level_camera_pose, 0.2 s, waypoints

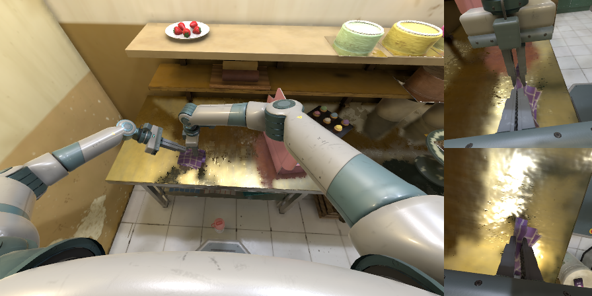R -131 693 463, -4 100 0, 0 0 -100, 10. L -193 664 463, 79 61 5, 7 0 -100, 2. Base. Head 3 54. Camera 762, 0 81 58, 100 0 0
R467673366496600500500500400010 L452666366579561505507500400002 B500500500 E500500

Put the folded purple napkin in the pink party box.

R467676368496600500500500400022 L452669369579561506507500400000
